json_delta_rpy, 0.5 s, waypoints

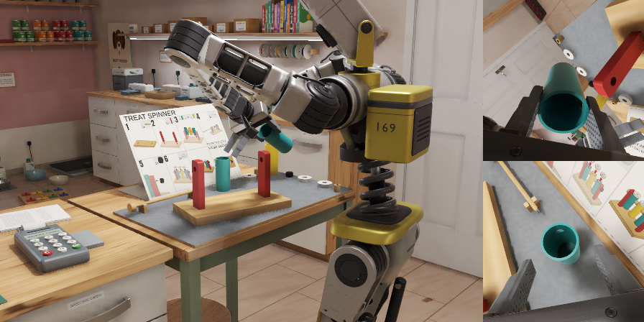R 550 -164 1000, 33 47 -82, 81 -58 -1, 70. L 322 -34 1105, -12 -82 -55, 85 20 -49, 49. Base. Camera -492 1272 1390, 56 -80 -23, -82 -57 -1

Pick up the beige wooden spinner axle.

{"right": {"position": {"x": -0.3, "y": -0.3, "z": 0.3}}, "left": {"position": {"x": -37.5, "y": 23.7, "z": -48.6}, "rotation": {"roll": 14.5, "pitch": -21.9, "yaw": -37.1}, "grip": 0.40}}
